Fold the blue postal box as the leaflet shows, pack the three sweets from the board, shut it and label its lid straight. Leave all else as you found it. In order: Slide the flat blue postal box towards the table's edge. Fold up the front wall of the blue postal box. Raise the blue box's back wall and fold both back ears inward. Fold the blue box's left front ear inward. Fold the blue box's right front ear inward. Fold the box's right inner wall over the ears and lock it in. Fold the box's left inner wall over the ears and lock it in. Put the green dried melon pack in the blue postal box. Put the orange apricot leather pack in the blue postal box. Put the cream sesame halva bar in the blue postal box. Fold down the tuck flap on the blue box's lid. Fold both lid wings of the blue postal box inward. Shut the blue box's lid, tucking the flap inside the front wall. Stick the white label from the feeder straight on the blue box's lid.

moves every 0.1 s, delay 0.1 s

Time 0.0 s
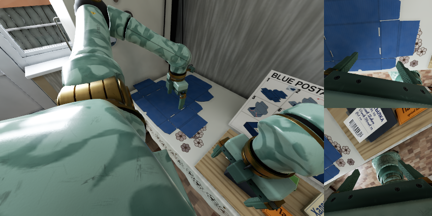C548 R544589269500600500539500408110e586522211 L515599357501600500539500408110e449515358 E567548

hold
R499496500e498493500 L499496499e502492499
R499489499e494479498 L499489499e504479497
R499481499500500499500e491469497 L499481500500500499500e505468495
R499476499e489465496 L499475500e505464494
R499476500e490468495 L499475500e504467495
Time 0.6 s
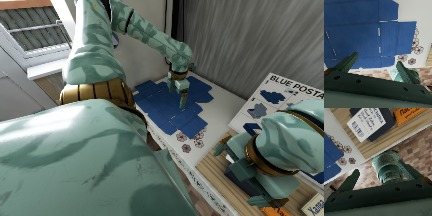C548 R546587270501600500539499408110e585518212 L517598358501600500539500408110e452511357 E567548

R500478500e492472495 L500478499e504472497
R500479500e492472496 L500479500e505472497
R501482500e492474496 L500482500e507473498
R500489499500500501500e494481498 L500489500500500501500e508479499
R500497500e497491499 Le507489500
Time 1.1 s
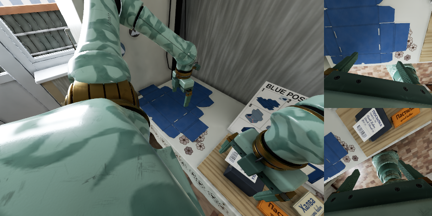C548 R552588272500600500539500408110e585514212 L522599360501600500539500408110e460506357 E567548

hold
hold
hold
hold
hold
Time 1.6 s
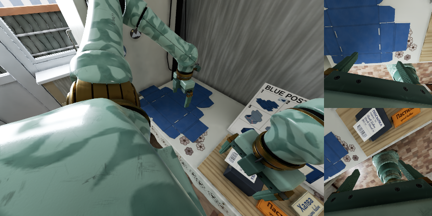C548 R552590273500600500539500408110e585513212 L523600361500600500539500408110e463505358 E567548

L500500501500500499500
L500502503501500498500e494507502
L500503506502500498500e490514504
L501505509502499497500e486522506
L504507511503498495500e483527506
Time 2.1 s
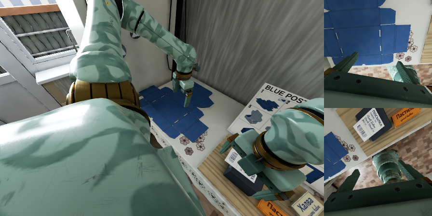C548 R552590273500600500539500408110e585513212 L523601363503600502539501408110e460508359 E567548

L506509512504498494500e482534506
L508511513505498493500e484543506
L512513514505497493500e486549505
L516515513506497492500e489554502
L520516511507496491500e494557499
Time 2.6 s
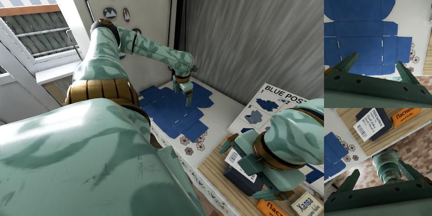C548 R552590273500600500539500408110e585513212 L528608370515598510544502410110e451530362 E567548

L526514509507495490500e502559496
L531512506507494490500e509563492
L535510502507493490500e517561489
L538508499507493490500e524557486
L540503495507493490500e529552483
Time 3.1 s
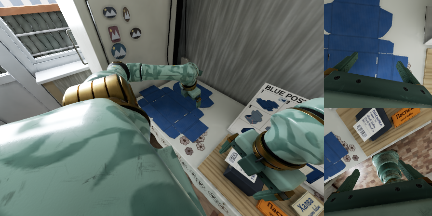C548 R552589273500600500539500408110e585513212 L544615373530592524554504416110e454562359 E567548

L541499492506492490500e533546481
L539495491506493491500e535539480
L537492489505493492500e534533480
L533491488504494493500e532527480
L528490488504495493500e528520482
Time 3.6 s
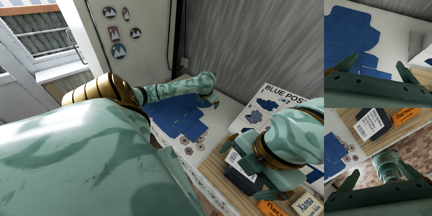C548 R552589273500600500539500408110e585513212 L565613369540584537565502424110e471586348 E567548

L522489490503496494500e523514485
L516491491502497496500e518510488
L510494494501498498500e512506492
L505497497
L501499499500499499500
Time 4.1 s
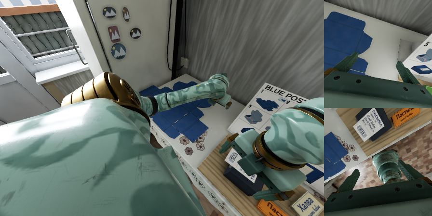C548 R552589273500600500539500408110e585513212 L575609364543579543570500429110e483594341 E567548

hold
hold
hold
hold
L499499500
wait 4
R498499501501501501500
R495500502502504503500e501500498
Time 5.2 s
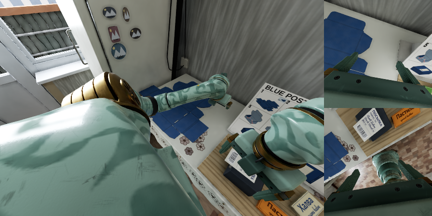C548 R552589273500600500539500408110e585513212 L575609364544579543571500429110e484594341 E567548

R492501504502506506500e501501498
R489500507503509509500e503503498
R486499510504512511500e503502498
R483498513505515514500e503503497
R481496515505518517500e504505496
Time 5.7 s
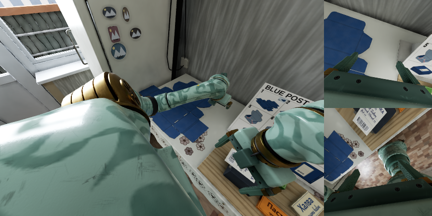C548 R546589277485599507521510403110e585514211 L575609364544579543571500429110e483594341 E567548

R481493519506522520500e505505494
R481490523506525523500e505507495
R483485527505528525500e505506494
R487480531505532528500e505507494
R493475535504535531500e506509493
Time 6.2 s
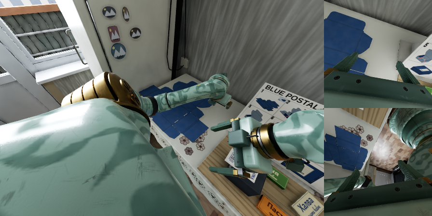C548 R537584290455584531468518407110e587516209 L575609364544579543571500429110e483594341 E567548

R502472538503538534500e507510491
R514469541503541537500e506509492
R526468541502542539500e506510492
R540468538502544541500e507512490
R554471534503545543500
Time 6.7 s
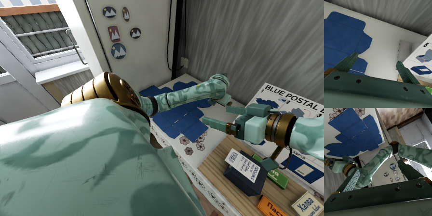C548 R544568311451547574413477457110e591521205 L575609364544579543571500429110e484594341 E567548

R566477527503546544500
R578485517504547544500
R586493506505548544500 L499499500
R584502496506547548500e505516492
R568511491508543551500e503517497
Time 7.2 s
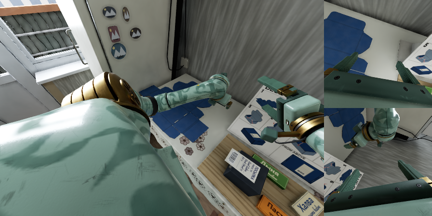C548 R584560321505519598455413519110e594526200 L575609364544579543571500429110e483594341 E567548

R550518489510538553500e501520502
R538524486511535552500e501522502
R531529482512535549500e500523502
R526534478511534546500e499522503
R520536476511533542500e499521502
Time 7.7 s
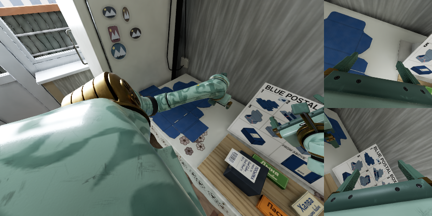C548 R608572313550530582556417496110e595537199 L575609364544579543571500429110e483594341 E567548

R515537474510533538500e498520502
R509537474508532534500e498518501
R504536474507530530500e497517502
R500534474505528527500e497517501
R498529475504526523500e497514501
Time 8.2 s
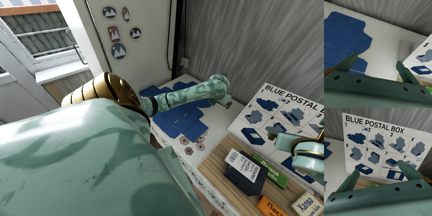C548 R615593299563556554576470443110e594548199 L575609364544579543571500429110e483594341 E567548

R496527477503524520500e498513501
R495522480503521516500e498511501
R494519482502518513500
R494514485501515511500
R494512488500512509500
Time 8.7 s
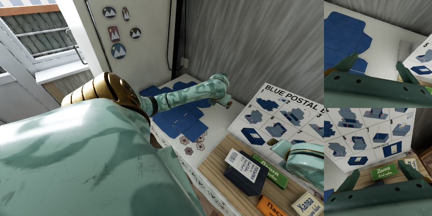C548 R612606287559574532552496415110e593555199 L575609364544579543571500429110e483594341 E567548

R496509492500508506500
R497505495500505503500
R498501497
R499500499
hold
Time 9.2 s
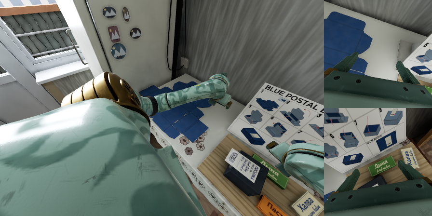C548 R610609284556579526542500409110e592557199 L575609364544579543571500429110e483594341 E567548

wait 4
R499498500
hold
hold
hold
B499502501
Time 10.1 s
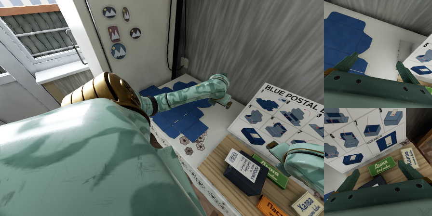C548 R610609284556579526542500409110e592557199 L575609364544579543571500429110e483594341 E567548

B497507504
B494513509
B491520514
B489527518
R499499500 B486532520
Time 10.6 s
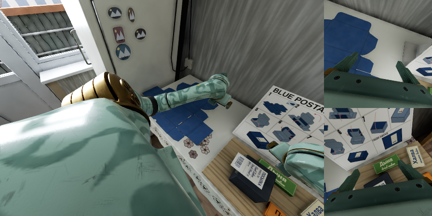C548 R610609284556579526542500409110e592557199 L574609365544579543571500429110e483594341 E567548

B484536523
B482539526
B481541528
B481542528
B481542527
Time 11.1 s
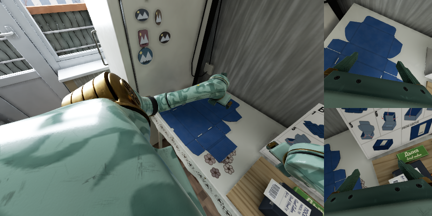C548 R610609284556579526542500409110e592557199 L574609364544579543571500429110e483594341 E567548

B482540526
B483537525
B485534522
B488529519
B490523515
